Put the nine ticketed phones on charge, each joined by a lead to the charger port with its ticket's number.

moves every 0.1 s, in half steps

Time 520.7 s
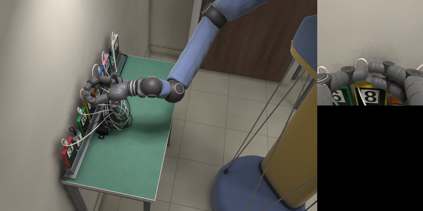C553 R437725436403524508511511599001t500485659i515505660m485512660e568699528

hold
hold
R504498499
R506492499
R510490499500500500500
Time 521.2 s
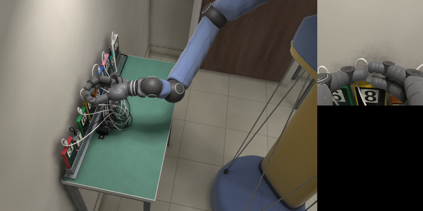C553 R437725436403524508511511599001t500485659i515505660m485512660e568699528

R512490498498500500500
R512492498
R508494497498500500500
R504496497
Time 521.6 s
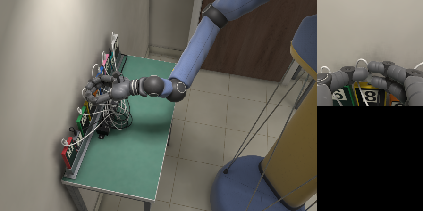C553 R438724436403525508511512599001t500485659i515504660m485512660e569700528

hold
hold
hold
R504496499498492502500
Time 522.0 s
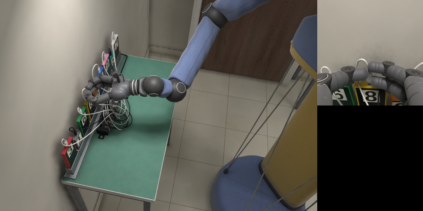C553 R438724435403525508511512599001t500485659i515504660m485512660e569700528

R504498501494482503500
R505498505492478503500
R505498505492478503500e495448569
R504498501494486503500
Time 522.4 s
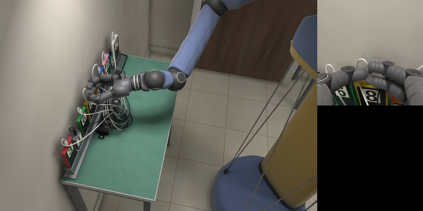C553 R439724436403522493497517599001t500485660i515504660m485512660e570692540

hold
hold
R502496498500498500500
hold
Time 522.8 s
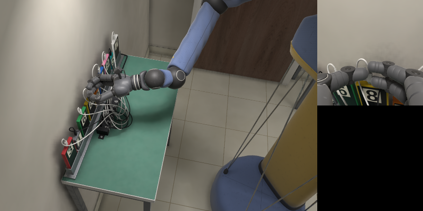C553 R439724436403522491495518598001t500485660i515504660m485512660e569690542

hold
hold
R500498498
R500500498
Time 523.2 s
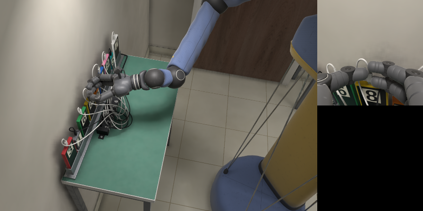C553 R438724436403522491495518598001t500485660i515504660m485512660e569690543

R500500498
R500500500502500500500
R500500500504500499500
R498502498508500499500
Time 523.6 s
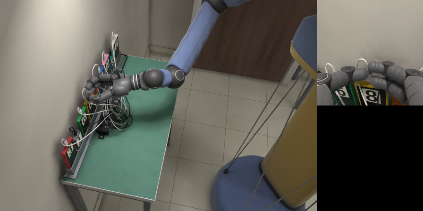C553 R438725436403522491495517598001t500485659i515504660m485512660e569690542

R498502498512500498500
R498502498510500499500
hold
hold
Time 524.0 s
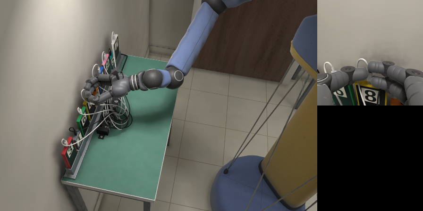C553 R437725436403524493495511599001t500485659i515504660m485512660e568690541

hold
R502500502496500501500
R504500503490500501500
R504498503
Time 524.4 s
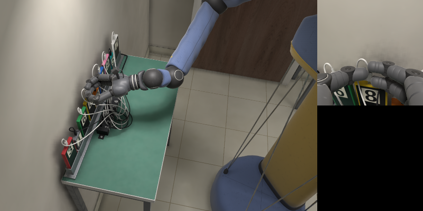C553 R437725436403523492495516599001t500485660i515504660m485512660e569690542

R504498503
R502498502504500499500
R502500500510500499500
R501502496512500498500
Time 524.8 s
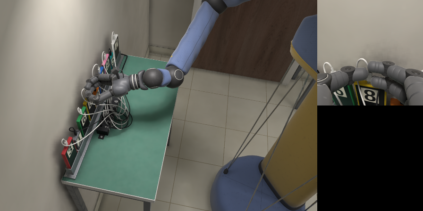C553 R437725436403524492495513599001t500485660i515504660m485512660e569690542

R501504496512500498500e489498493
R501504496
R502504498504500499500
hold
hold
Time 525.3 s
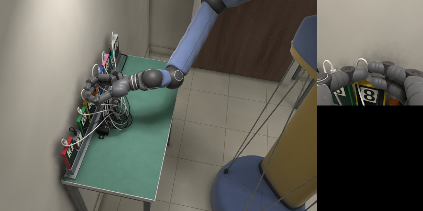C553 R437725436403525493495508600001t500485660i515504660m485512660e567690541

hold
R502506500
R502508500
hold
R502508498
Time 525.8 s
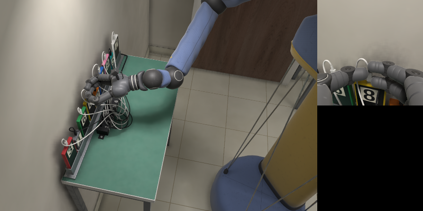C553 R437725436403525493495508600001t500485660i515504660m485512660e567690541

R502508498
hold
hold
Rt500510495i500493497m500493497
Rt500511493i500492496m500492496
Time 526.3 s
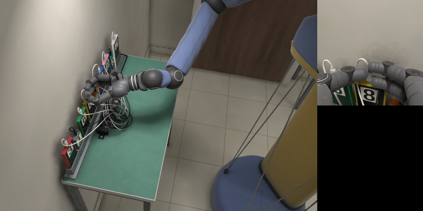C553 R437725436403525493495508600001t500485660i515504660m485512660e567690541

R504510499
R504514499m500491496
R502516498
R502518498
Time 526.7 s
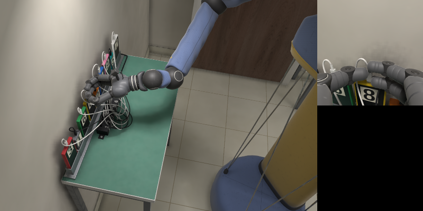C553 R437726436403525493495508600000t500485660i515504660m485512660e567690541

hold
hold
R502512500500500498500
hold
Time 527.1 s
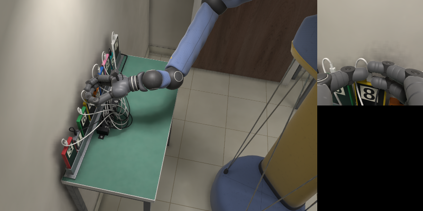C553 R437726436403525493495508600000t500485659i515504660m485512660e567690541

hold
Rt500512493i500492495
Rt500513492m500490495
R504514497i500491495
R504518497
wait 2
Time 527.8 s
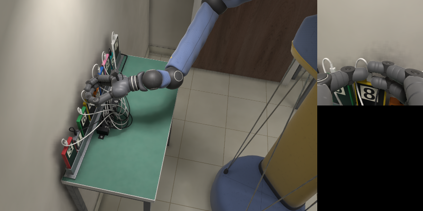C553 R437727436403525493495508600000t500485660i515504660m485512660e568690541

hold
R502512500
R502504500
R502498500
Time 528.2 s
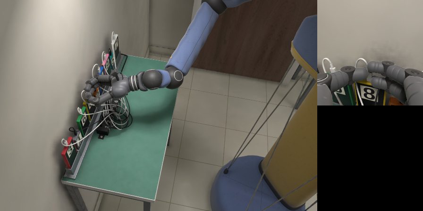C553 R437726436404526493495508600000t500485660i515503660m485512660e568690541

R502492500
hold
R502492498
hold
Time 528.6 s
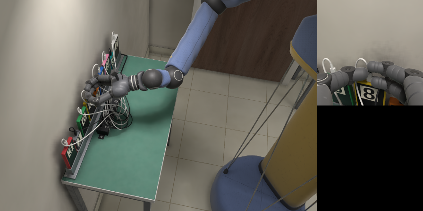C553 R437726436404526493495508600000t500485660i515503660m485512660e568690541

hold
R502494500
Rt500512492i500493495m500491496e494494501
R502496500t500506495i500501498m500497498
R502498498t500497499i500512500m500504500
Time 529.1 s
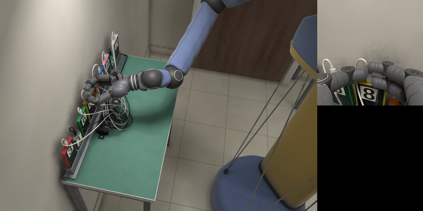C553 R437726436404526493495508600000t500485660i515504660m485512660e568690541

Rt500494500i500515501m500507501
Rt500493500i500514501m500508501
R504498499t500496500i500507500m500507501
hold
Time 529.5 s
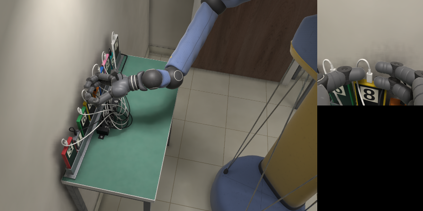C553 R437726436404526493495508600018t500479659i515519660m485519660e568690541

Rm500503501
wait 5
R502498498m500501500
hold
hold
Rm500500501
hold
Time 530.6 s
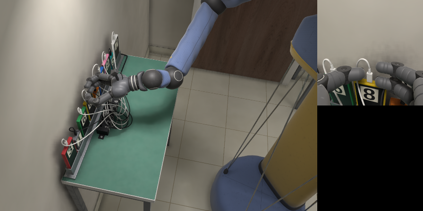C553 R437726436404526493495508600019t500479659i515519660m485521660e568690541

hold
R512494496m500499500
R520492495
R526490495e503498504
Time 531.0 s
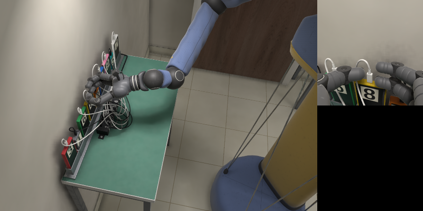C553 R438726435404526493495508600018t500479659i515519660m485520660e568690541

R529488494t500497500i500504500m500503500e504498503
R543480492t500488500i500512500m500512500e511502505
R561472488t500484504i500519508m500520507e519506506
R571466487t500484508i500516509m500517509e521510503
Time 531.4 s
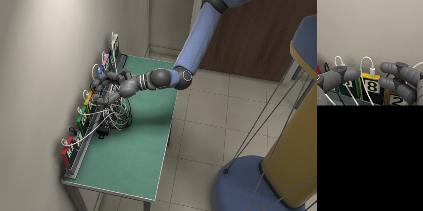C553 R445723434404526493495508600033t500471659i515527660m485527661e571691542

R571464487500502502500i500510507e522512499
R571464487
R571464485t500499501
R571466485
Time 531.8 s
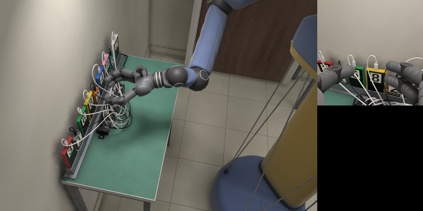C553 R461715431404526493495508600059t500459667i515540669m485541669e576694542

R569466485
R561468488e541528487
R549476490t500499500e552534483
R535484493e545528486
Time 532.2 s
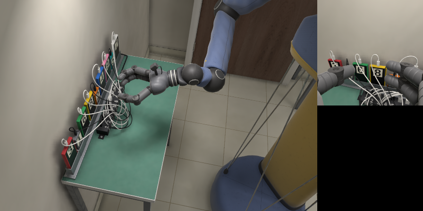C553 R473710429404526493495508600060t500459667i515540669m485541669e585700538

R524490495e525514493
R510492497
R504496497
hold
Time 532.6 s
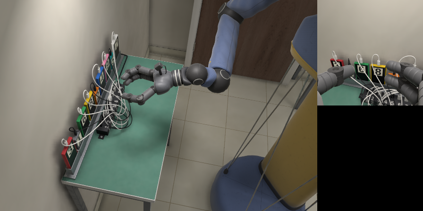C553 R476709428404526494496508600060t500458667i515540669m485541669e588703537

hold
hold
hold
hold
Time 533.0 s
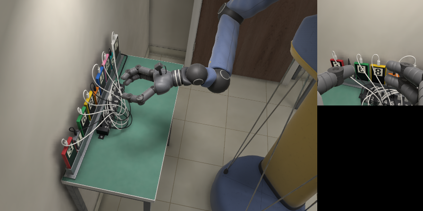C553 R476709428404526494496508600060t500458667i515540669m485541669e589703536

hold
hold
hold
hold
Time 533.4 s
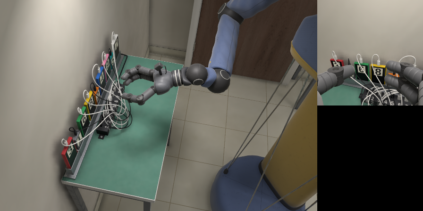C553 R476709428404526494496508600060t500458667i515540669m485541669e589703536

done
